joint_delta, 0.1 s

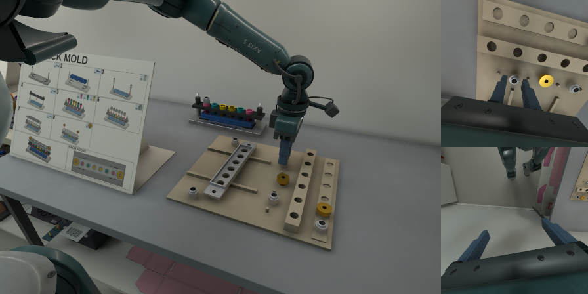R joints -39 137 81 112 -46 100 -110, 317 -153 492, 0 0 -100, 0 100 0, 110. L joints 44 81 -74 87 -96 60 -13, 360 523 44, 0 0 -100, -33 -94 0, 31. Torso joints 493. Base. Camera 246 -42 425, -7 84 -54, 100 8 0

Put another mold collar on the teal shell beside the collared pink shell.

L490486495484496483498500 B500500500
